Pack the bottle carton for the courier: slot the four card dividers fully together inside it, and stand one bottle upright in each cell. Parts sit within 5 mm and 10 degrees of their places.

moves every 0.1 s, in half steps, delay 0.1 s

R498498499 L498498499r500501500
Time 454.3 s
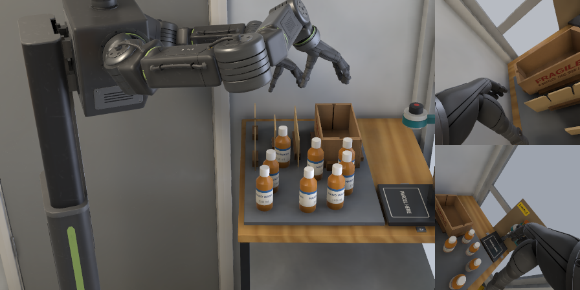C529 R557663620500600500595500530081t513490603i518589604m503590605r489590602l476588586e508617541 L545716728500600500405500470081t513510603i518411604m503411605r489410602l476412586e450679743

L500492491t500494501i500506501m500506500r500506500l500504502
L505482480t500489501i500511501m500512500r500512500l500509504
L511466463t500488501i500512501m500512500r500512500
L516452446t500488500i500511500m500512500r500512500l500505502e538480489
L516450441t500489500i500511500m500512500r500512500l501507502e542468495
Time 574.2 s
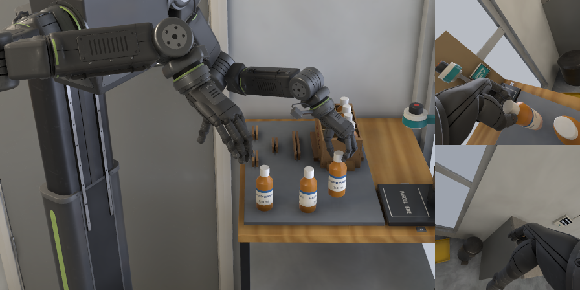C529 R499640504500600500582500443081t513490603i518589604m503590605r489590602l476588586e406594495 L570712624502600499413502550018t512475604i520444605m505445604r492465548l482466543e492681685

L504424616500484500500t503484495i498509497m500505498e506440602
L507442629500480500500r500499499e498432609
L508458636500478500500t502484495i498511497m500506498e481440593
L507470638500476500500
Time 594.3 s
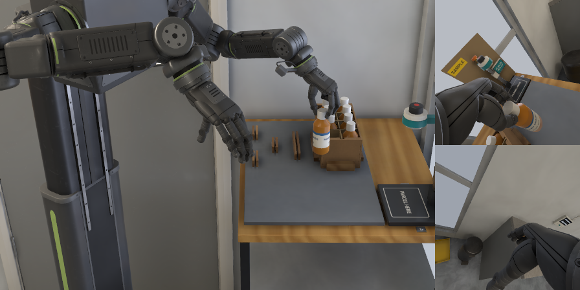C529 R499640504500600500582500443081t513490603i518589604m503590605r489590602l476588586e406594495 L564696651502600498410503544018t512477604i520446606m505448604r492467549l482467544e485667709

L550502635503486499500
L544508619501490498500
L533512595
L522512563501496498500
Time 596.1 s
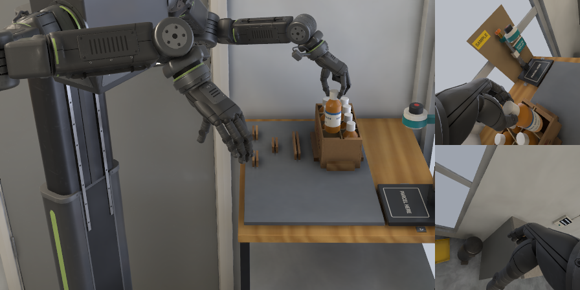C529 R499640504500600500582500443081t513490603i518589604m503590605r489590602l476588586e406594495 L575699677503600499407503536018t512477604i520446606m505448604r492467549l482467544e483662713

L497532501
L497542501
L497566501i499511496r499499499l500499500
L497588501
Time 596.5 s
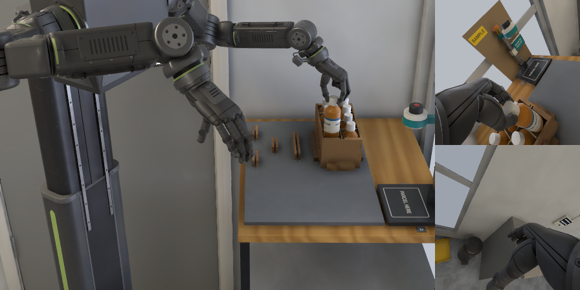C529 R499640504500600500582500443081t513490603i518589604m503590605r489590602l476588586e406594495 L575706677501600498407502536018t512477604i520446606m505447605r492466548l482466543e482664712

L496600500
L496594498
L496572498r500499500
L496546498t502486496i498508497m500505498
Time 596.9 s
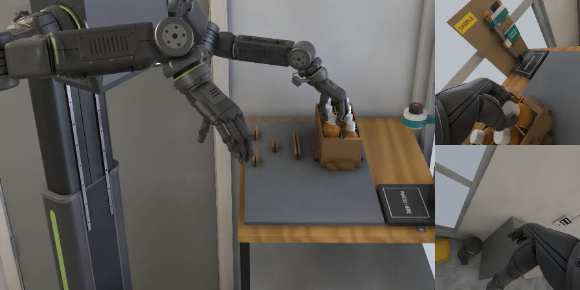C529 R499640504500600500582500443081t513490603i518589604m503590605r489590602l476588586e406594495 L574721677501600498407502536017t512477604i521447605m505447605r491465547l482465543e482669708

L497524501t501495499i499503499m500502499
L497512501t500501500i500499500m500499500r500501500
Lt500501500
Lt500502500i500498500m500498500
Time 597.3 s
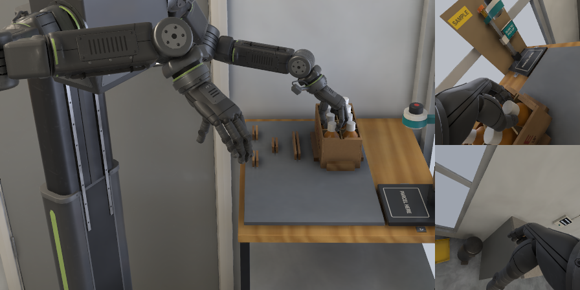C529 R499640504500600500582500443081t513490603i518589604m503590605r489590602l476588586e406594495 L574725677502600498407502536021t512479604i521445605m505446605r491465547l482465543e482670707

Lt500502500i500498500m500497500
L497500501t500506500i500493500m500493500r500500501l500501501
Lm500493501r500502502l500501503
Lt500503500m500494501r500501505
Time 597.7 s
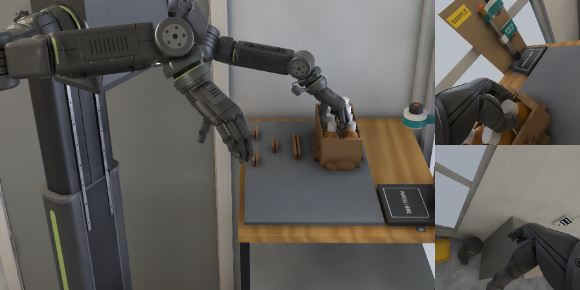C529 R499640504500600500582500443081t513490603i518589604m503590605r489590602l476588586e406594495 L574725677501600498407502536029t512482604i521440606m505442605r492466548l482466544e482670707

Li499498500r500500503l501502503
L497488501t500503500i499497500m500496500r500500503l501501504
L499470502t501508500i499491500m500491500r500499503
L493442501t501514500i500486500m500486500
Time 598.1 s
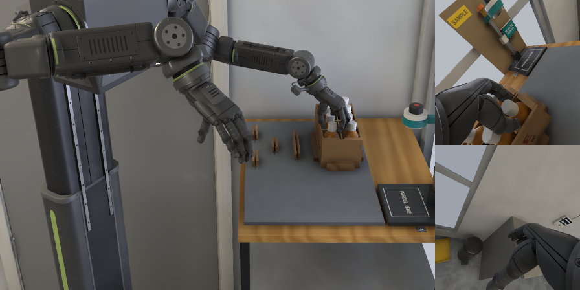C529 R499640504500600500582500443081t513490603i518589604m503590605r489590602l476588586e406594495 L574724677501600498407502536037t512485604i520436606m505436605r492467552l482467548e482670707

L479414497t500513500i500488500m500487500r500500502l500500501
L451402491r500500502l500500501
L417412484
L388436479499500502500t500501500
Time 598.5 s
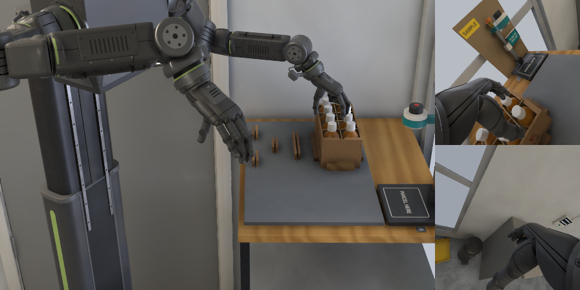C529 R499640504500600500582500443081t513490603i518589604m503590605r489590602l476588586e406594495 L569710676502600498407503536064t512499604i520423606m505422605r492466555l482467550e476666712

L374462477
L379480479
L400490482
L429496487
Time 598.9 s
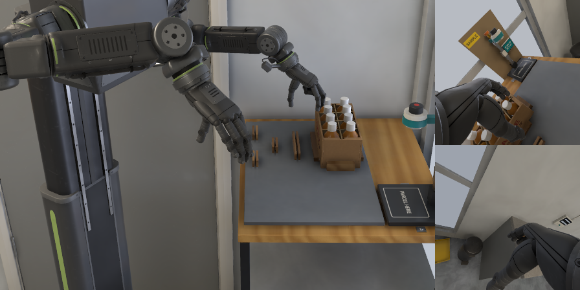C529 R499640504500600500582500443081t513490603i518589604m503590605r489590602l476588586e407594495 L550705673502600498407502536065t512500604i520423606m505422605r492466556l482467550e460665713

L459500492
hold
hold
hold
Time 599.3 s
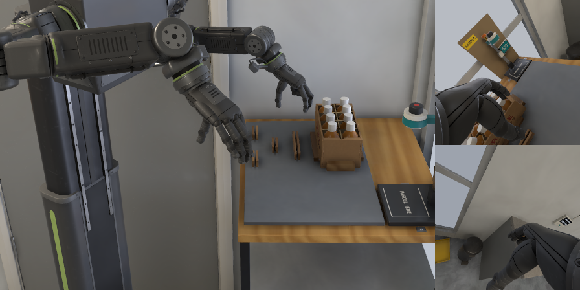C529 R499640504500600500582500443081t513490603i518589604m503590605r489590602l476588586e407594495 L545705671501600498407502536065t512500604i520423606m505422605r492466556l482467550e455665713

hold
hold
hold
hold
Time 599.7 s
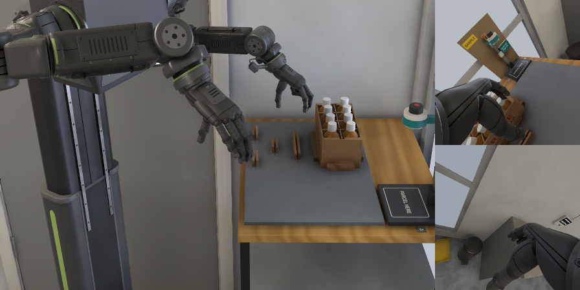C529 R499640504500600500582500443081t513490603i518589604m503590605r489590602l476588586e407594495 L545705672501600498407502536065t512500604i520423606m505422605r492466556l482467550e455665713

hold
hold
hold
hold
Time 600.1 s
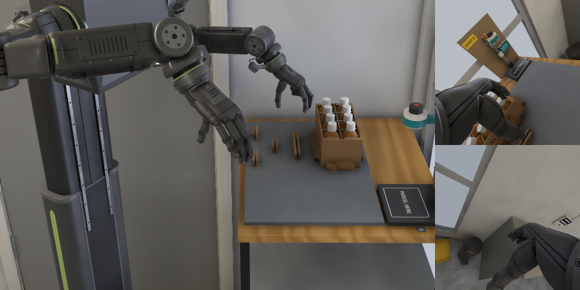C529 R499640504500600500582500443081t513490603i518589604m503590605r489590602l476588586e407594495 L545705672501600498407502536065t512500604i520423606m505422605r492466556l482467550e455665713

done
